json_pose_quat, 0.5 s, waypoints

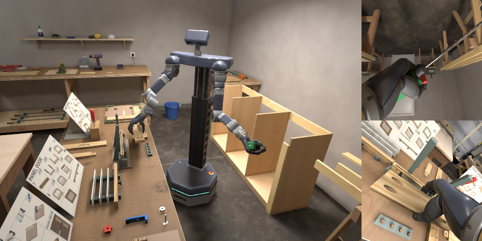R 638 -157 171, 0 0 -100, 72 -69 0, 58, tips 15 8 124, 21 81 125, 4 81 125, -12 82 122, -27 78 109. L 518 677 244, 18 96 22, -48 -11 87, 0, tips 16 -36 119, 20 -50 123, 5 -43 120, -12 -48 119, -29 -63 109. Base. Camera 1723 773 924, -80 -43 -42, -49 87 3
{"right": {"position": [0.638, -0.157, 0.171], "rotation": [0.001, -0.920, -0.393, -0.002], "gripper": 0.058, "thumb": [0.015, 0.008, 0.124], "index": [0.021, 0.081, 0.125], "middle": [0.004, 0.081, 0.125], "ring": [-0.012, 0.082, 0.122], "little": [-0.027, 0.078, 0.109]}, "left": {"position": [0.518, 0.677, 0.244], "rotation": [0.252, -0.090, 0.616, 0.741], "gripper": 0.000, "thumb": [0.016, -0.036, 0.119], "index": [0.020, -0.050, 0.123], "middle": [0.005, -0.043, 0.120], "ring": [-0.012, -0.048, 0.119], "little": [-0.029, -0.063, 0.109]}, "base": [0.000, 0.000, 0.000]}

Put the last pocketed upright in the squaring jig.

{"right": {"position": [0.637, -0.157, 0.186], "rotation": [0.002, -0.920, -0.393, -0.001], "gripper": 0.043, "thumb": [0.016, 0.035, 0.120], "index": [0.021, 0.066, 0.123], "middle": [0.004, 0.073, 0.124], "ring": [-0.012, 0.079, 0.122], "little": [-0.028, 0.077, 0.109]}, "left": {"position": [0.517, 0.677, 0.245], "rotation": [0.252, -0.091, 0.618, 0.739], "thumb": [0.017, -0.062, 0.108], "index": [0.020, -0.034, 0.115], "middle": [0.005, -0.043, 0.119], "little": [-0.028, -0.062, 0.109]}}
